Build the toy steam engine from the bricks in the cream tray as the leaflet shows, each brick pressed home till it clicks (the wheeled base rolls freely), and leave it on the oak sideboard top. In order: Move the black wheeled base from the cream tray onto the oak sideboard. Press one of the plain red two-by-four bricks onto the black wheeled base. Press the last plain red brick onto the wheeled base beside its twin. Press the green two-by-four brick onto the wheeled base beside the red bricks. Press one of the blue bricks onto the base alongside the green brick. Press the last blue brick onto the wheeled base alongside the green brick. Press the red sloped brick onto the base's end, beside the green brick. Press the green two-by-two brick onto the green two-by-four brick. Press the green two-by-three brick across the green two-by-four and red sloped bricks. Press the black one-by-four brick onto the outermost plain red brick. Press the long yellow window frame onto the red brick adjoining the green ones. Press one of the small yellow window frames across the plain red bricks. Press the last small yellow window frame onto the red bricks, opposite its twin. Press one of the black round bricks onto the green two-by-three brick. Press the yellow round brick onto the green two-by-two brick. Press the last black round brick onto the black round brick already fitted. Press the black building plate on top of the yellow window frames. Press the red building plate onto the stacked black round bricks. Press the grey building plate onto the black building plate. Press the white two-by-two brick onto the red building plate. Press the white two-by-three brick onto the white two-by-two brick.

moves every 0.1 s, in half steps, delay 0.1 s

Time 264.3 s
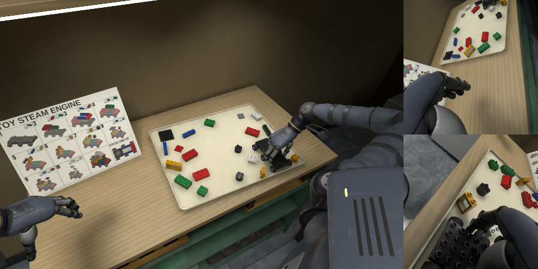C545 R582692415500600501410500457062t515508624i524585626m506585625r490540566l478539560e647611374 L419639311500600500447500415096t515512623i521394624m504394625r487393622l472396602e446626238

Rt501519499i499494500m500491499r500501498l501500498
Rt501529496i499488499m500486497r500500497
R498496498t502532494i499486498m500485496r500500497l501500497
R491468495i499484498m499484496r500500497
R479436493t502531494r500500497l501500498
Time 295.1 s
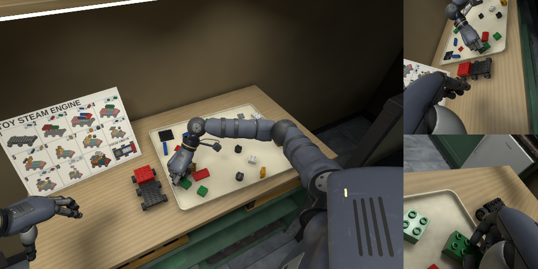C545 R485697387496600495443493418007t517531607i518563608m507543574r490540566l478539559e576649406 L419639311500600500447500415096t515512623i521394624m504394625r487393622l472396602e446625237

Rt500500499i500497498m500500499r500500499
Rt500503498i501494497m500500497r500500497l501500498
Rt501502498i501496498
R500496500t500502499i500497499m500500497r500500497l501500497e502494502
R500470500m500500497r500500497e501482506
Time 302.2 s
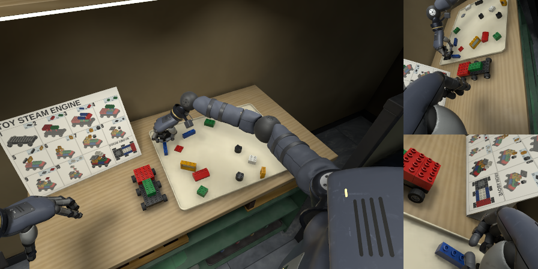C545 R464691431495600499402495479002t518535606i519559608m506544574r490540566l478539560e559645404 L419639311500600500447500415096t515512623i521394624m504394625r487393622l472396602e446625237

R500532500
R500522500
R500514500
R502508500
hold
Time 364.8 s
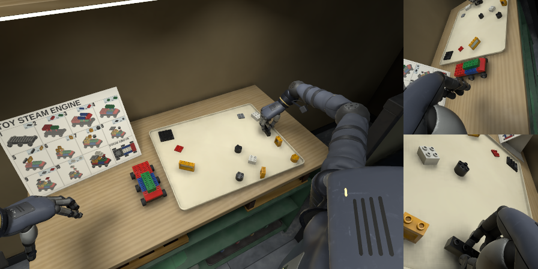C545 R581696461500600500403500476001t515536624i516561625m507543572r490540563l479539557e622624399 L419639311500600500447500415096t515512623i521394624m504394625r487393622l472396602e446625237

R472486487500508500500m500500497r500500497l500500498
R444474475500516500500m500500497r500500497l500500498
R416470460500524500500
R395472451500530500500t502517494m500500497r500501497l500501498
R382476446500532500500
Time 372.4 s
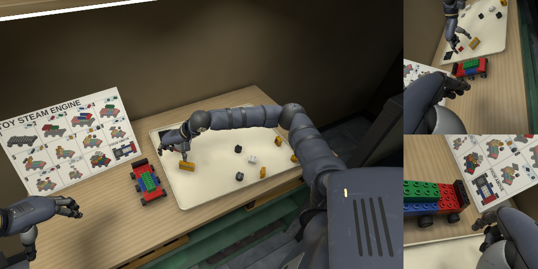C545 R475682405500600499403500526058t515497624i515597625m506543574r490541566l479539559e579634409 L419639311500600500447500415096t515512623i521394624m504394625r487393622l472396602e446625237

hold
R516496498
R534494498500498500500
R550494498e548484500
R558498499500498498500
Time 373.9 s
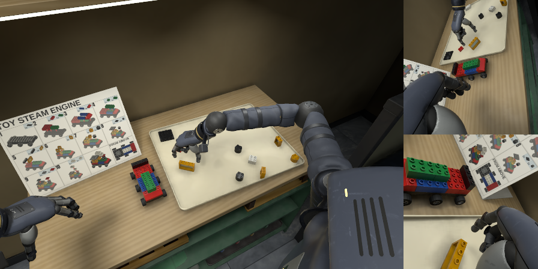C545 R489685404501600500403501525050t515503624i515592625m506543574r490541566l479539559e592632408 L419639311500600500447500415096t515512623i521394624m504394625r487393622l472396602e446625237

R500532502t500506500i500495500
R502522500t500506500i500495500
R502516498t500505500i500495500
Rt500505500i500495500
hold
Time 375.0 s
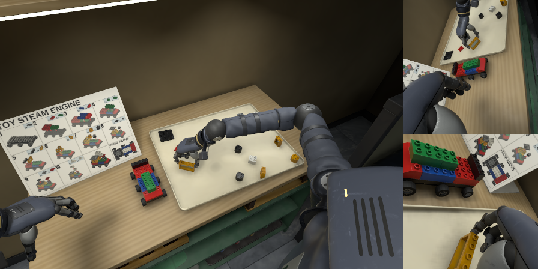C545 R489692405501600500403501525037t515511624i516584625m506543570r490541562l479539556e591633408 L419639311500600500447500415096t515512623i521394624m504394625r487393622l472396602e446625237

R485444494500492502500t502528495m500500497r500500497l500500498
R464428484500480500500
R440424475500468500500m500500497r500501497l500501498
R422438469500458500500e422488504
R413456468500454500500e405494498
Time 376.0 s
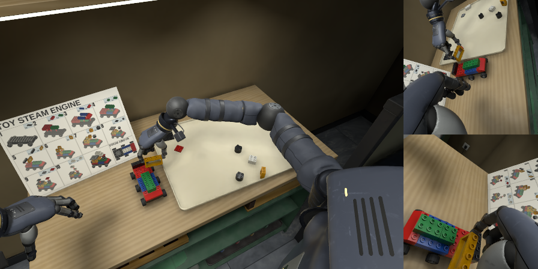C545 R455671392500600500407500463038t515512624i515584625m506544563r490542557l478541552e552632404 L419639311500600500447500415096t515512623i521394624m504394625r487393622l472396602e446625237

R468516488500484502500
R489510495500492502500
hold
hold
hold
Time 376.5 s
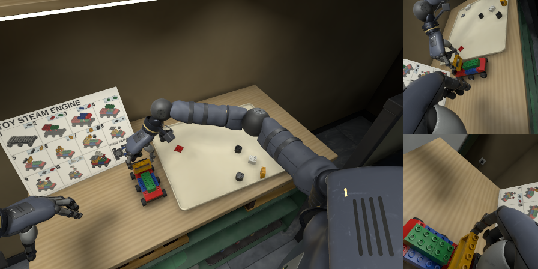C545 R449673390500600499412500452038t515512624i515584625m506545562r490543556l478542551e547634402 L419639311500600500447500415096t515512623i521394624m504394625r487393622l472396602e446625237

R498504500
R498508502500500498500
R500514502
R500518500
R502522500
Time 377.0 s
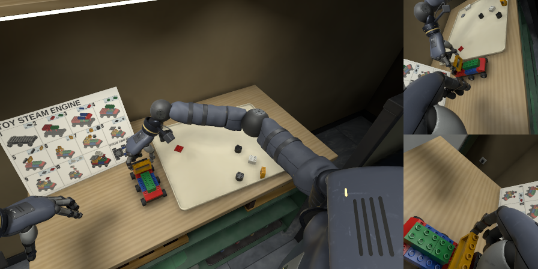C545 R449675390501600499412501452038t515512624i515584625m506545562r490543556l478542551e547635402 L419639311500600500447500415096t515512623i521394624m504394625r487393622l472396602e446625237

R502520498
R502514498
R502508500
R500506500
hold
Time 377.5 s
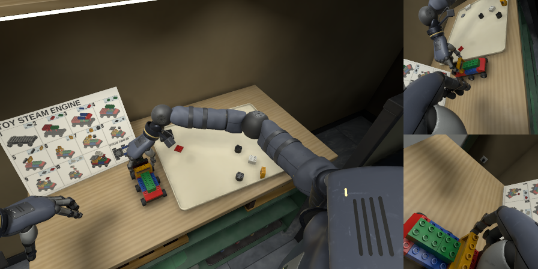C545 R449679390501600499412500452038t515512624i515584625m506545562r490543556l478542551e547636402 L419639311500600500447500415096t515512623i521394624m504394625r487393622l472396602e446625237

R500506498
R500508500
hold
hold
R502512500
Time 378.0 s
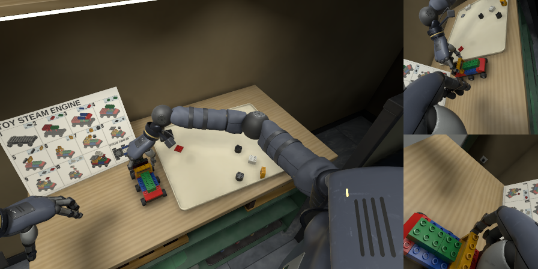C545 R449680390501600500412500452038t515512624i515584625m506545562r490543556l478542551e547637401 L419639311500600500447500415096t515512623i521394624m504394625r487393622l472396602e446625237

R502516500
R502520500
R500522502
R500520502
hold
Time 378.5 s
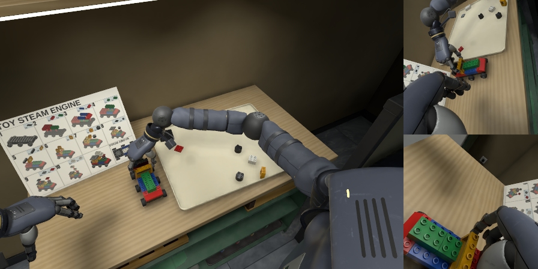C545 R449681389500600500412500452038t514512624i514584625m506545562r490543556l478542551e548637401 L419639311500600500447500415096t515512623i521394624m504394625r487393622l472396602e446625237

hold
hold
R500508502t501521497i502479498
R500500500t500507500i501493500
R498500500t500499500i500501500
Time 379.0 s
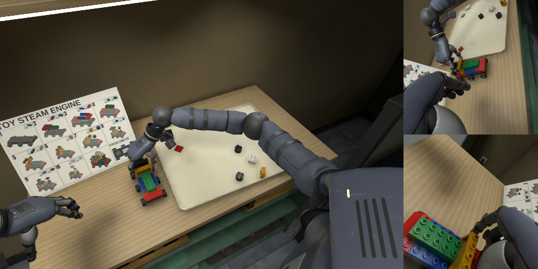C545 R450680389501600500412500452038t514512624i514584625m506545562r490543556l478542551e548637402 L419639311500600500447500415096t515512623i521394624m504394625r487393622l472396602e446625237

R500498500t500498500i500502500
Rt500498500i500503500
R500494500t500497500i500504500
R498478500t500493500i500506500m500499505r500500503l501498502e498482502
R500462500i500503500m500498507r500499504l500499503
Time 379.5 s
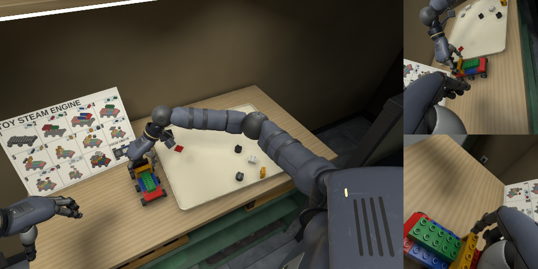C545 R449679389501600499412501452045t514507624i514589625m506545563r490543556l478542551e547635402 L419639311500600500447500415096t515512623i521394624m504394625r487393622l472396602e446625237

R502470500m500498507r500498507l500499504
Rt501499500m500500506r500499504l500499503
Rm500500505r500501503l501498504
Rr500500502
R504498500t500504500i501496500r500499503l501499503
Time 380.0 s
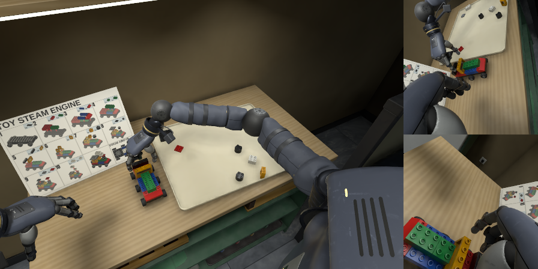C545 R449674389501600499412500452050t515502624i514591625m506543573r490542563l478539557e547634402 L419639311500600500447500415096t515512623i521394624m504394625r487393622l472396602e446625237

R528490501500504500500t500512500i501488500
R559482505500510500500t500512500i500488500
R594484508500516500500t500511500i500488500
R616490510500520500500t500509500i500495500
R622494509500520500500t500502500i500495500
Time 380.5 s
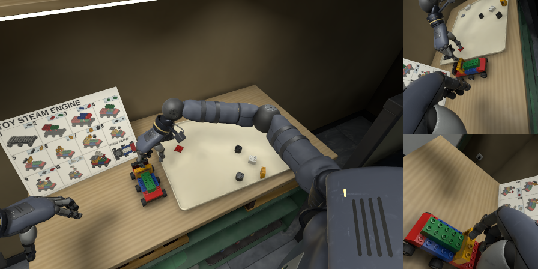C545 R465672391501600500408501460029t515516625i515576625m506543574r490540566l479539559e568632408 L419639311500600500447500415096t515512623i521394624m504394625r487393622l472396602e446625237

R622498509500520500500t500502500
R622502507500520500500t500499500i500499500
R624504509500520498500t500507499i500493499m500500499r500500499l500501500
R624504509498520498500t500503500i500499500m500501500r500500501
R622504509498520500500t500505499i500495499r500499500
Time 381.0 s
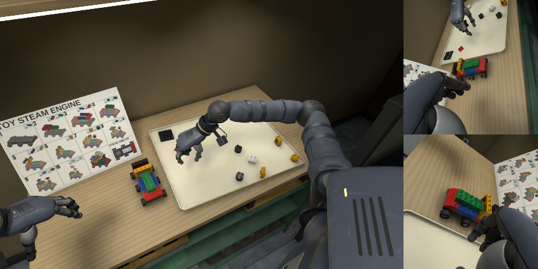C545 R498672393500600501402500479021t515521624i515571625m506543573r490540565l479539559e604627406 L419639311500600500447500415096t515512623i521394624m504394625r487393622l472396602e446625237

R622506509500520500500t500499500i500502500m500500501r500500501l500500501
R622508509500520498500e623462436
R620510509500520498500e615464423
R620512509498520500500e608466410
R622514509498520498500
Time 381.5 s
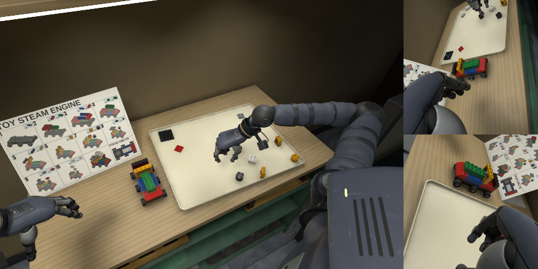C545 R532674395500600501400500498021t515522624i515572625m506543574r490540566l479539560e637616386 L419639311500600500447500415096t515512623i521394624m504394625r487393622l472396602e446625237

R620514507500520500500
R610518506500518500500
R596520506500516498500e553490409
R567522506500510498500
R539520505500506498500
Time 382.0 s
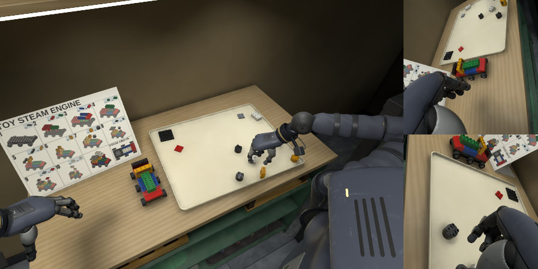C545 R561679397500600501401500515021t515521624i515572625m506543574r490540566l479539560e655611361 L419639311500600500447500415096t515512623i521394624m504394625r487393622l472396602e446625237

R517512504
R504504501
R500500500500500500500
hold
R500502500t500504500i500498500
R500510500i500497500
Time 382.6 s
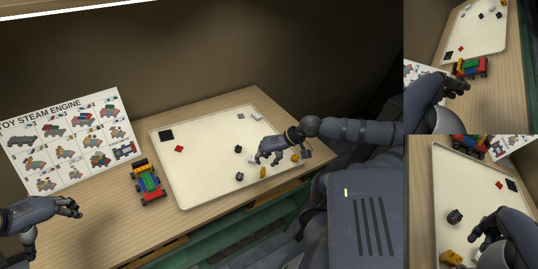C545 R564681397500600500401500517021t515522624i515572625m506543574r490540566l479539560e656611359 L419639311500600500447500415096t515512623i521394624m504394625r487393622l472396602e446625237

R500518500t500504500i500497500
R500522500t500503500i500497500
R500524500t500503500i500497500
R502526500t500503500i500497500
R502528500t500503500i500497500
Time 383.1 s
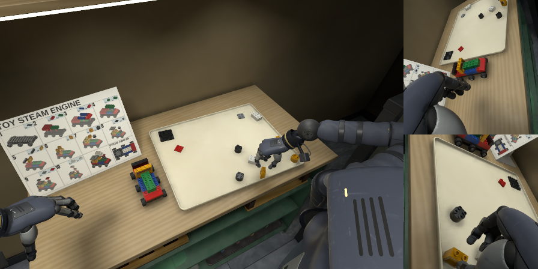C545 R564686397500600500401500517013t515527624i515568625m506543574r490540566l479539560e655611361 L419639311500600500447500415096t515512623i521394624m504394625r487393622l472396602e446625237

R500522500t500503500i500497500
R498514500t500503500i500497500
R500508500t500503500i500497500
Rt500503500i500496500
Rt500503500
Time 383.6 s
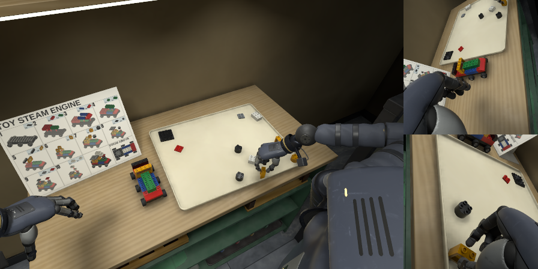C545 R564691397500600500401500517007t516532624i516563625m506543574r490540566l479539560e654612363 L419639311500600500447500415096t515512623i521394624m504394625r487393622l472396602e446625237

Rt499503500i500496500
Rt499500500i499500500
Rt501506498i501493498m500500499r500500499l500500499
Rt501513495i502487495m500500497r500500497l501500497
Rt502517494i503483494
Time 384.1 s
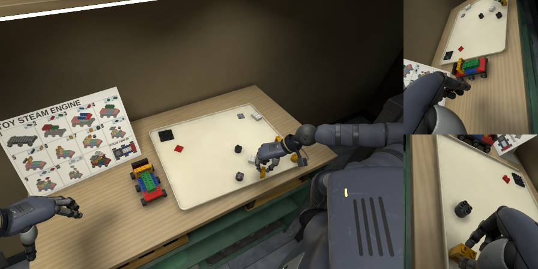C545 R564691397500600500401500517003t515534624i516561625m506543574r490540566l479539559e654612363 L419639311500600500447500415096t515512623i521394624m504394625r487393622l472396602e446625237

Rm500500497r500500497l501500497
Rm500500497r500500497
Rt502516494m500500497r500500497l500500498
Rm500500497r500500497l500500498
hold
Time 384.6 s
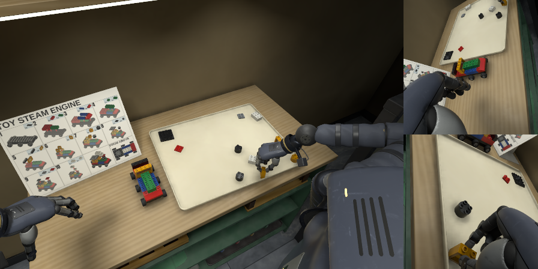C545 R564691397500600500401500517002t515535623i516560625m507544569r490540561l479539555e654612363 L419639311500600500447500415096t515512623i521394624m504394625r487393622l472396602e446625237

R500494500m500500497r500501497l500501498
R500468500
R494438499498498500500t502516495m500500497r500501498l500501498
R472420499496494500500e497502506
R442416503496490500500m500501498r500501498l500501499e479508543
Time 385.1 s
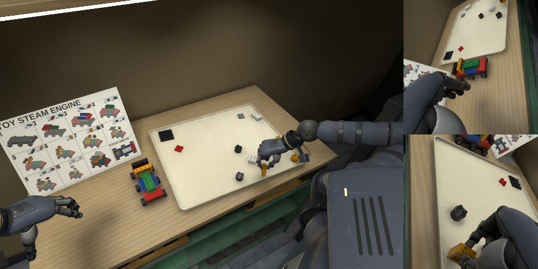C545 R563681397500600500401500516002t515535624i516560625m507544565r490541558l479541552e654611362 L419639311500600500447500415096t515512623i521394624m504394625r487393622l472396602e446625237

R412436505494486501500e456514582
R390458506492482501500
R380474505490480499500r499502499l500501499
R377480503492480499500
R377484501492480501500
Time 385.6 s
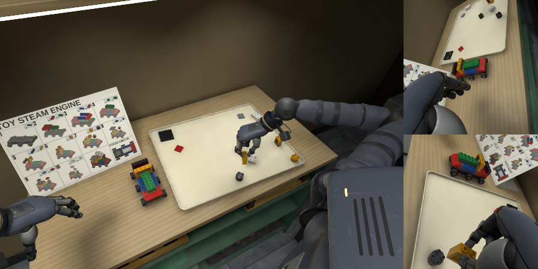C545 R536668398501600493400501500003t515535624i516560625m507545563r490543556l478542551e634617389 L419639311500600500447500415096t515512623i521394624m504394625r487393622l472396602e446625237

R377486503492480501500
R377490503492480501500
R377494503492480501500
R377496503492480499500
R377496503494480499500e363522529
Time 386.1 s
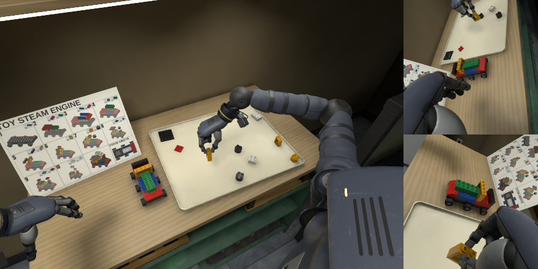C545 R503665399503599485402500481003t515535624i516560625m507545563r490543555l478542551e599628407 L419639311500600500447500415096t515512623i521394624m504394625r487393622l472396602e446625237

R377498501494480499500e359518514
R377498503494480499500e353516500
R377508503492480499500e351514486
R377508503494482499500e351504472
R388510504496484497500
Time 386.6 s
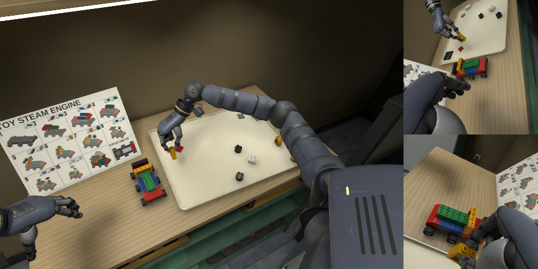C545 R469665400509597478407500462003t515535624i516560625m507545563r490543555l478542551e558631406 L419639311500600500447500415096t515512623i521394624m504394625r487393622l472396602e446625237

R404512502496484499500
R434516500498488500500
R460516501500494500500
R482512504500498500500
hold
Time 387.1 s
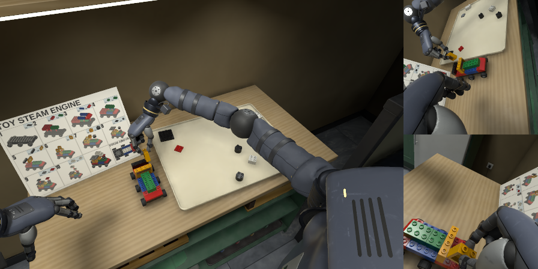C545 R450669400513596475412500452003t515535624i516560625m507545563r490543555l478542551e534630395 L419639311500600500447500415096t515512623i521394624m504394625r487393622l472396602e446625237

hold
hold
R502510500499504504500
R506520499497506508500
R508520499
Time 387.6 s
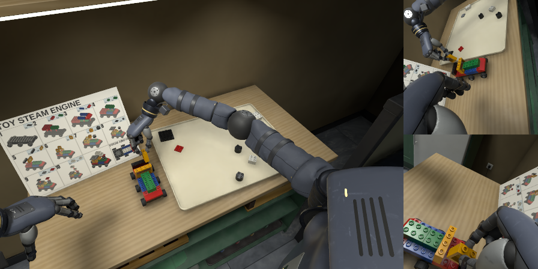C545 R450671400511596475411498454003t515535624i516560625m507545563r490543555l478542551e538633397 L419639311500600500447500415096t515512623i521394624m504394625r487393622l472396602e446625237

R504514498
R500512496
R500510496
R500506498
R502502502
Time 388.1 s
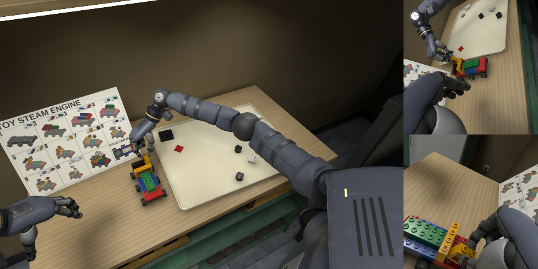C545 R450674400509596474411496455003t515535624i516560625m507545563r490543555l478542551e539635397 L419639311500600500447500415096t515512623i521394624m504394625r487393622l472396602e446625237

hold
hold
R501500496506500503500
R503500494515500506500
R505500493517500508500
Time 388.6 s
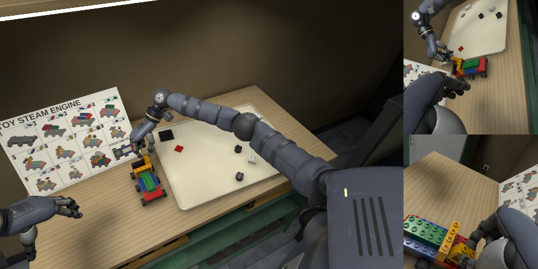C545 R451675400508597477411496455003t515535624i516560625m507545563r490543555l478542551e542635399 L419639311500600500447500415096t515512623i521394624m504394625r487393622l472396602e446625237

R505500491517500510500
R507502489524500513500e543494521
R508506487528500515500
R507512491517500510500
R501520496
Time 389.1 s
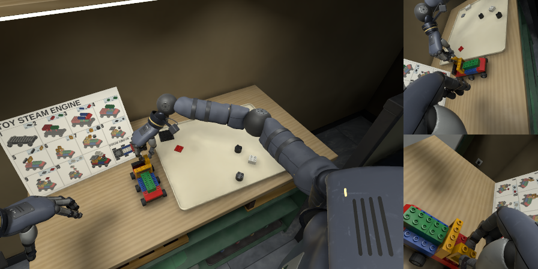C545 R452676398497600498411497454003t515535624i516560625m507545563r490543555l478542551e552635404 L419639311500600500447500415096t515512623i521394624m504394625r487393622l472396602e446625237

R500516500500500502500
R500510500
R500504500
R498502498
R500504500
